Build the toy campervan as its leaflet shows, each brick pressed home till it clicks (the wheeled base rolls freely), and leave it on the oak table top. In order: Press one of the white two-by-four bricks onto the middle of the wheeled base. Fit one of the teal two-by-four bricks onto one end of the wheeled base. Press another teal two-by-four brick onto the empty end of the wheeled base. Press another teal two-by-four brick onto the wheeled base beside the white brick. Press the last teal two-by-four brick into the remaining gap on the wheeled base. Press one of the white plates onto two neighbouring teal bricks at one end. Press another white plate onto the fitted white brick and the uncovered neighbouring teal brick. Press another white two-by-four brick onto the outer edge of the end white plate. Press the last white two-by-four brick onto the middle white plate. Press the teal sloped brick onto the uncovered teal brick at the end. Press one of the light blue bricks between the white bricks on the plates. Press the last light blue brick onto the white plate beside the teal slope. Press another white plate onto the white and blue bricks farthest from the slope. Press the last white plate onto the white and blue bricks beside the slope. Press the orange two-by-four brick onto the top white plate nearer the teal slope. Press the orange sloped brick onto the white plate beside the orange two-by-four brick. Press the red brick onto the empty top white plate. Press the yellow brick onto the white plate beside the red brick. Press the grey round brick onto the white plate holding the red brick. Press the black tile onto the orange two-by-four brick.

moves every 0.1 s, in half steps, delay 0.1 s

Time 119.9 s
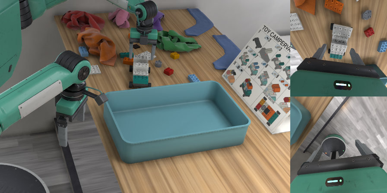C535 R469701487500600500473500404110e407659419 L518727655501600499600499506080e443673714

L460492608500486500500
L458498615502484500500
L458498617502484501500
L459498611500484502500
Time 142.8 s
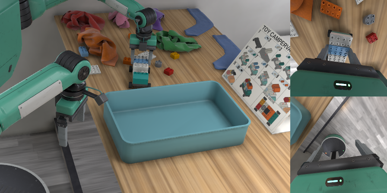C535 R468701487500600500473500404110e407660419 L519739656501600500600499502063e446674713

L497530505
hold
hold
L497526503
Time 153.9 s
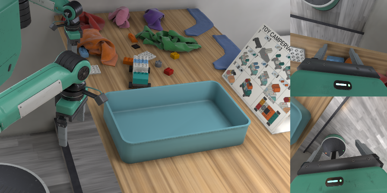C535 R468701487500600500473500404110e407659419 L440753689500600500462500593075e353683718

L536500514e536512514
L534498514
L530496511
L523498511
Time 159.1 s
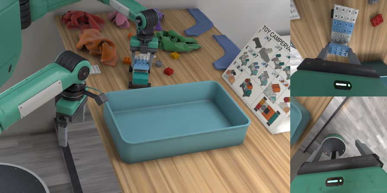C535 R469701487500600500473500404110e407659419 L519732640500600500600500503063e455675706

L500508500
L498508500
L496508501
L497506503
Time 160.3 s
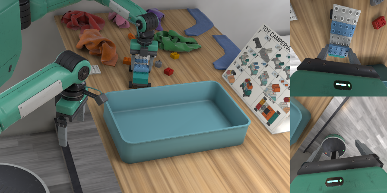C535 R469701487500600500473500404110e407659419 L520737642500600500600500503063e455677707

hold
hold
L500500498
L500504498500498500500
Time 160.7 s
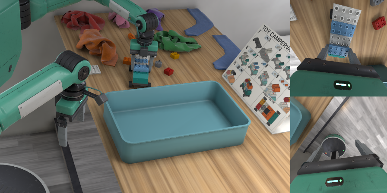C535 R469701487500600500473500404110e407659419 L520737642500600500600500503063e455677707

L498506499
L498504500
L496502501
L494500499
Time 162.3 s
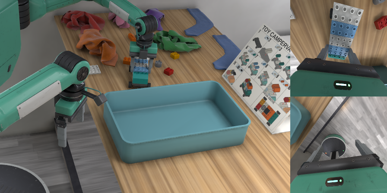C535 R468701487500600500473500404110e407660419 L519740641500600500600500504063e455678706

L499502504500500500514
L499498504
hold
hold
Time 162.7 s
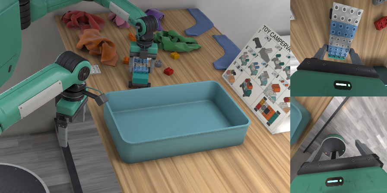C535 R469701487500600500473500404110e407660419 L520740642499600501600501504077e455678707

hold
hold
hold
L498490499
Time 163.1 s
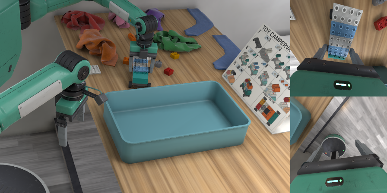C535 R468701487500600500473500404110e407659419 L520740642500600500600500504077e454678707

L498478499
L499464502
L498460509500496498503
L500472527500490500500
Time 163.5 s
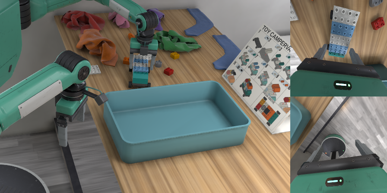C535 R469701487500600500473500404110e407659419 L520735642500600500600500504077e454677707

L504486549500482500500
L509496578500472500500
L512498600500462500500
L513498614500458500500
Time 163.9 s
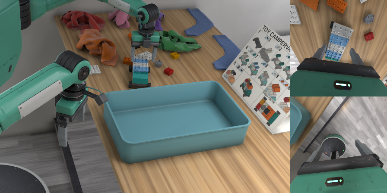C535 R469701487500600500473500404110e407659419 L521732655500600500598500520080e449676711

L514500618500458500500
L515504620502458500500
L514510618502456500500
L515526614500458500500
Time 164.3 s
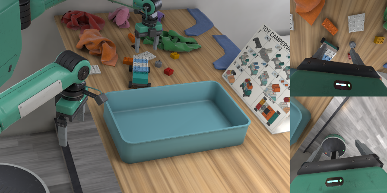C535 R468701487500600500473500404110e407659419 L524733680499600500587500549080e440677716

L513544604500462500500
L509554580501470498500
L505550556501478498500
L501534529
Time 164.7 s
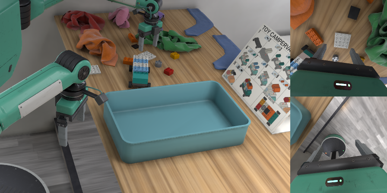C535 R469701488500600500473500404110e407659419 L527744701500600500571500571080e436679718

L498518511502496500500
L498506500
hold
hold
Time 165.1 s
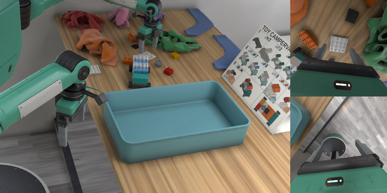C535 R469701487500600500473500404110e407659419 L527746702500600500569500572080e436679718

hold
L498508499e506496499
L498518499e508498498
L500526498e510500498
L498528499
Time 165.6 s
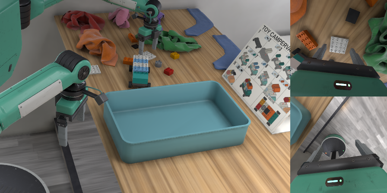C535 R469701487500600500473500404110e407659419 L527749702500600500570500572080e437678717

L498524499
L498518499
L500510498
hold
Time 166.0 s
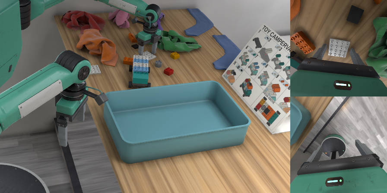C535 R469701487500600500473500404110e407659419 L527754702500600500570500572080e438679717

hold
hold
L498500499498500500460
L498500499498500500460
L496500499500500500460
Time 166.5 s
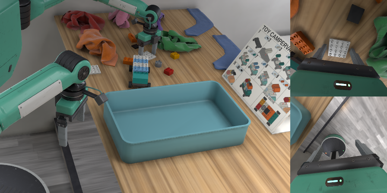C535 R469701487500600500473500404110e407659419 L527755702500600500570500572074e438679717

L496500499500500500490
L498500499500500500490
L498500499500500500490
hold
hold
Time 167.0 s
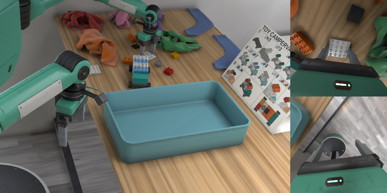C535 R469701487500600500473500404110e407659419 L527755702500600500570500572063e438679717

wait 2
L498494499
L498482499
L497456495500502500500
L495432487500506500500
L490414465500518500500
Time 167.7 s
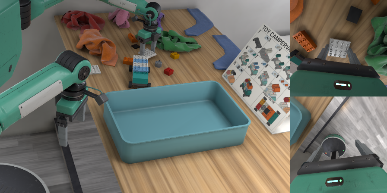C535 R469701487500600500473500404110e407659419 L527749701500600500570500571063e437679717

L486412442500532500500
L481430414500546500500
L477454397500556502500
L475476387500562502500
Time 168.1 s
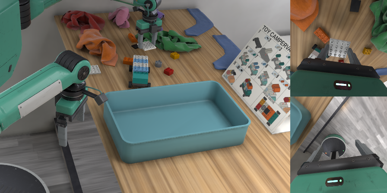C535 R468701487500600500473500404110e407659419 L524733685500600500589500546063e437677717

L475490389500562500500
Re502500501 L478498400500554500500e531494484
L483498420498542500500
L488498449498528500500
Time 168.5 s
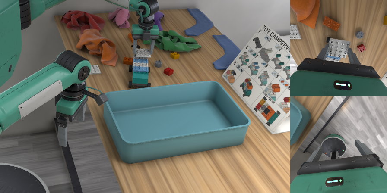C535 R469701487500600500473500404110e407659419 L520732666500600501599500512063e441677715

L491500473498514500500
L496500491
hold
hold
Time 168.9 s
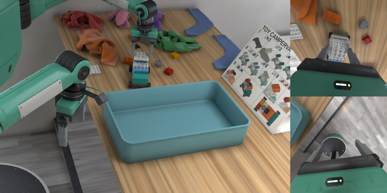C535 R469701487500600500473500404110e407659419 L519733661500600500600500502063e443676714

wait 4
L498504500
L498508500500502500500
L498510500
L498506499
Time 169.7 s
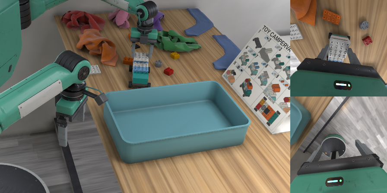C535 R469701487500600500473500404110e407659419 L519734661500600500600500502063e443677714

L496502499
L494500499
L494502499
L494502499
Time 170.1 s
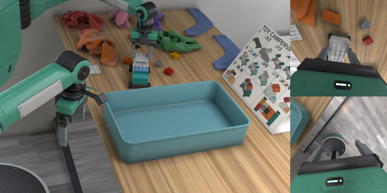C535 R469701487500600500473500404110e407659419 L519735661500600500600500502063e443677714

L494506499
L496510499
L498512499
hold
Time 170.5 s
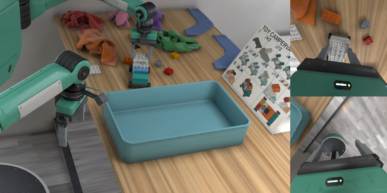C535 R468701487500600500473500404110e407659419 L519735661500600500600500502063e443677714

hold
hold
L497504503
L497500503500500500516
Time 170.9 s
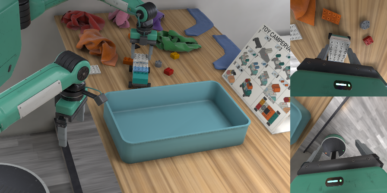C535 R468701487500600500473500404110e407659419 L519735661500600500600500502063e443677714

L496498501
hold
hold
L498494499
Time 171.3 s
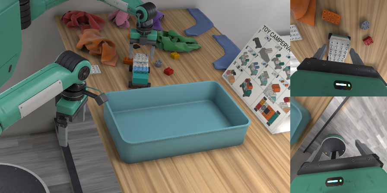C535 R469701487500600500473500404110e407659419 L519735661500600500600500502079e443677714

L498478500
L498462500502500500500
L498468500
hold
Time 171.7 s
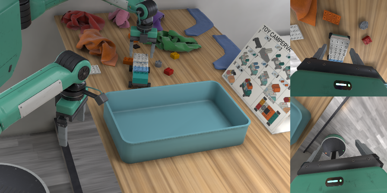C535 R469701487500600500473500404110e407659419 L519730662500600500600500502079e443676714

hold
L498498499500500500460
L498498499
hold
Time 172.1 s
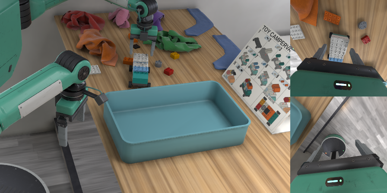C535 R469701487500600500473500404110e407659419 L519730662500600500600500502075e443676714

hold
L498500499
L498506499
L498516499
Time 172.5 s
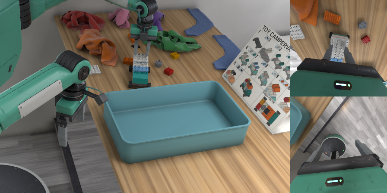C535 R469701487500600500473500404110e407659419 L519730661500600500600500502039e443676714

L498526499
L498532499500500498500
L498538500499500496500
L499546502
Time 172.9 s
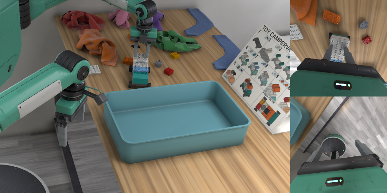C535 R468701487501600500473500404110e407659419 L519732661502600500600498502039e442677715

L497546505502500500500
L498544507500500502500
L498544507499500506500
L498544507500500510500
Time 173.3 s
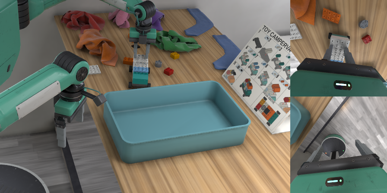C535 R468701487501600500473500404110e407659419 L519733660502600500600498502039e443677714

hold
hold
hold
hold
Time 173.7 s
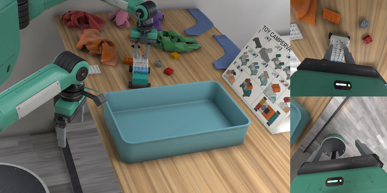C535 R468701487501600500473500404110e407659419 L519733661500600500600500502038e444677714

L498532507
L498520507
L497502505
L493484504499500504540
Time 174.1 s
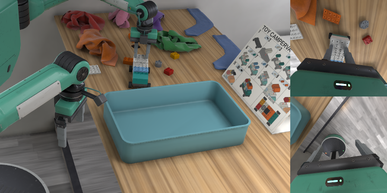C535 R468701487500600500473500404110e407660419 L519733661500600500600500502038e444677714

L478480501499496504540
L456484498500492502537
L423492496500488500500
L396496496500484498500
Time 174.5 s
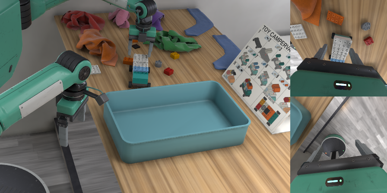C535 R469701487500600500473500404110e407659419 L513731661498600500600502506080e438677717

L377502495500480498500
L371512494500480500500
L371532494500480500500
Re502500501 L375550493500480500500e411508522
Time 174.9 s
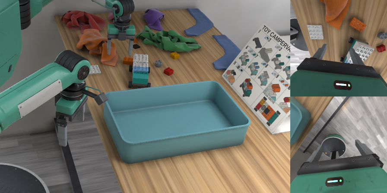C535 R468701487500600500473500404110e407659419 L492731660499600500598501517080e424677722

L391560493500482500500
L416558494500486500500
L448544496500492502500
L475524498
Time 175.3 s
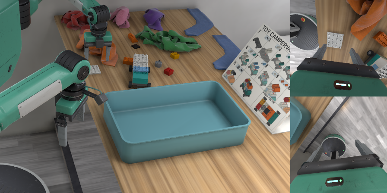C535 R468701487500600500473500404110e407659419 L470743659500600500595500530080e407678726

L492508500500498500500
hold
hold
L496508501
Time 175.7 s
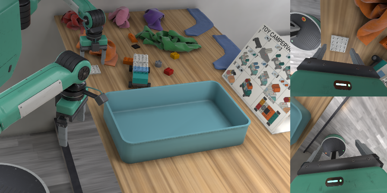C535 R469701487500600500473500404110e407659419 L467746659500600500595500532080e405677726

L497520503
L497530503
L497532503
L498528500500498500500
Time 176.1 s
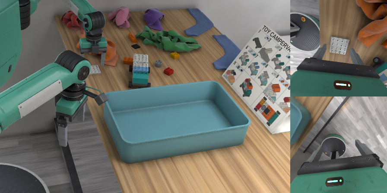C535 R469701487500600500473500404110e407659419 L466751659500600500595500531080e406677726

L498520500
L498510500
L498504500
hold
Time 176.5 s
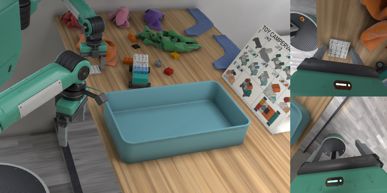C535 R468701487500600500473500404110e407659419 L466755660500600501595500532080e406676726

hold
L498502499498500500460
L498502499498500500460
L498502499500500502460
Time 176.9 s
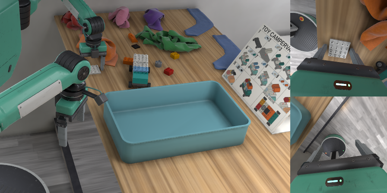C535 R468701487500600500473500404110e407659419 L466755660501600500595499532067e406676726

L498502500500500502490
L498502500500500500490
L498502500500500500490
hold
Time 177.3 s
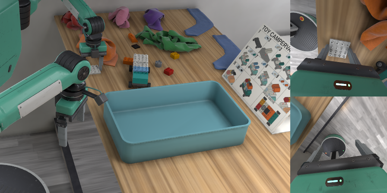C535 R468701487500600500473500404110e407659419 L466755660501600500595499532063e406676726

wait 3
L498496500
L498484500
L503456497500502500500
L511428495500504500500
L534410488500506500500
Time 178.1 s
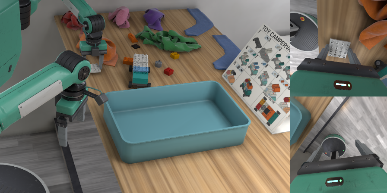C535 R469701487500600500473500404110e407659419 L467751660500600500595500532063e405676726

L561410481500510500500
L590428472500516502500
L609450465500518500500
L616472462500520500500
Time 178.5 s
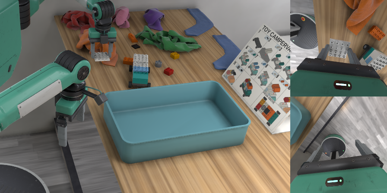C535 R468701487500600500473500404110e407659419 L479734656500600500597500525063e416677724

Re500500500 L617488463500520498500e613494456
L613496464501520498500
L609496465501518498500
L589500470500516498500
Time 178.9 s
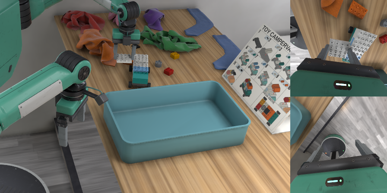C535 R469701487500600500473500404110e407659419 L503730649499600500599501511063e440676716

L569500477500512498500
L540504488
L517508496500502498500
L502506500500502498500
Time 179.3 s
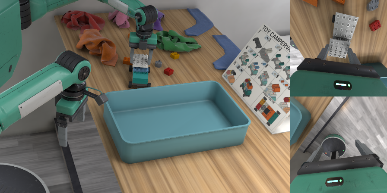C535 R469701487500600500473500404110e407659419 L519731644499600500600501503063e452676708

hold
hold
hold
hold
hold
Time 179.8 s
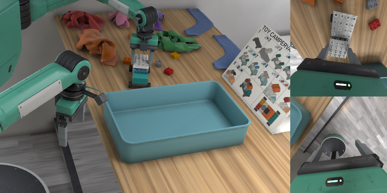C535 R469701487500600500473500404110e407659419 L519732644500600500600500502063e453676708

hold
L499500502
L499502504500498500500
L501506504
L500508502
L498508500
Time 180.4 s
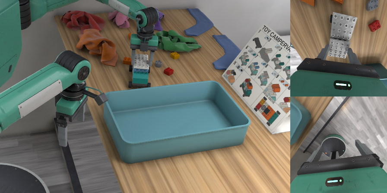C535 R469701487500600500473500404110e407659419 L520733645500600500600500503063e452676708

L499504502
hold
L499498502
L497500503
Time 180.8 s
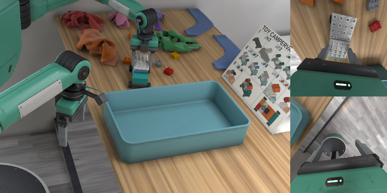C535 R469701487500600500473500404110e407659419 L520734645500600500600500503063e452677709

L497502503
hold
L494500501
L492502502
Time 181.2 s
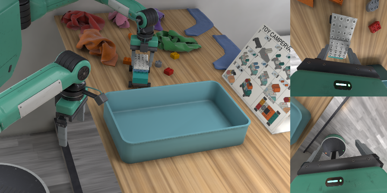C535 R468701487500600500473500404110e407659419 L520735646500600500600500503063e452677709

hold
L496506499
L498510499
hold
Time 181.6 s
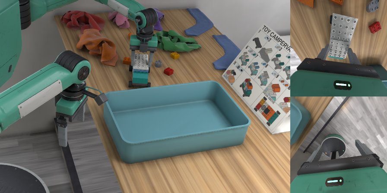C535 R468701487500600500473500404110e407659419 L519735646500600500600500503063e451677709

L498512500
hold
hold
L498504500
L498500500502500500516
